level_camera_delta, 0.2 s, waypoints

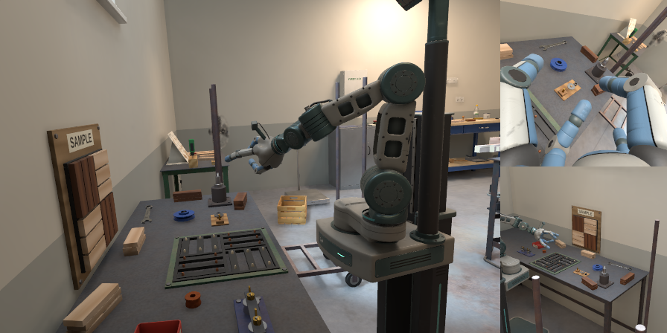R -7 194 1099, -54 41 73, 84 27 47, 155, tips 0 -87 158, 45 0 159, 0 87 157, 2 0 148. Base. Camera 467, -1 19 98, 100 6 0

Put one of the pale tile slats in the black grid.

R466516462500492495501t500500500i496500499m500500501r509500491 B500500500
